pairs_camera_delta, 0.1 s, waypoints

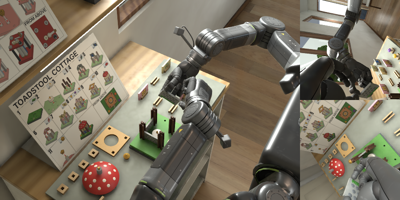R 40 -17 1196, -56 72 -42, -28 31 91, 23, tips 17 21 106, 17 73 108, 6 45 62, -10 43 56, -22 42 51. L 105 -3 1088, -44 8 90, -57 74 -35, 21, tips 15 -29 124, 24 -64 125, 6 -65 126, -10 -40 66, -22 -39 60. Base. Camera 2014, 0 -65 -76

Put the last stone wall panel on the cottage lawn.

R: position x=+0 y=+1 z=-15 rotation rx=-5.5 ry=+2.2 rz=+2.5 grip=-15 thumb thumb_x=+0 thumb_y=+4 thumb_z=-1 index index_x=+1 index_y=-5 index_z=-2 middle middle_x=+0 middle_y=+0 middle_z=+0 ring ring_x=+0 ring_y=+0 ring_z=+0 little little_x=+1 little_y=-1 little_z=+1 | L: position x=-3 y=-5 z=+22 rotation rx=+0.1 ry=-0.1 rz=+1.0 grip=+1 thumb thumb_x=+0 thumb_y=+0 thumb_z=+0 index index_x=-1 index_y=+0 index_z=+0 middle middle_x=+0 middle_y=+0 middle_z=+0 ring ring_x=+0 ring_y=+0 ring_z=+0 little little_x=+1 little_y=+0 little_z=-1 | base forward=-1 left=+0 turn_left=+0.0
